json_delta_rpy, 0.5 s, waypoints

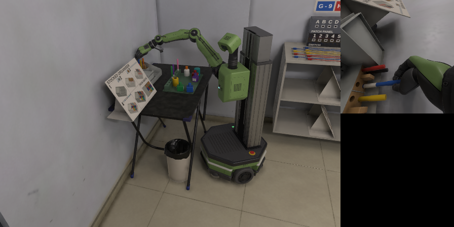R 654 -493 879, 54 -42 -73, 77 60 23, 8, tips 14 35 124, 23 57 125, 6 59 124, -10 43 55. Base. Camera 780 1608 1628, -14 -84 -53, -98 20 -6

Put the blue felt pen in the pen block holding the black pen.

{"arm": {"position": {"x": -0.1, "y": -0.4, "z": -11.5}, "rotation": {"roll": 0.2, "pitch": -0.4, "yaw": 0.0}, "grip": 0.00, "thumb": {"thumb_x": 1.7, "thumb_y": 13.4, "thumb_z": -4.5}, "index": {"index_x": -1.4, "index_y": -7.0, "index_z": -2.3}, "middle": {"middle_x": -0.3, "middle_y": -5.5, "middle_z": -2.5}, "ring": {"ring_x": 0.0, "ring_y": -0.9, "ring_z": 0.9}}, "base": {"forward": 0.0, "left": 0.0, "turn_left": 0.1}}
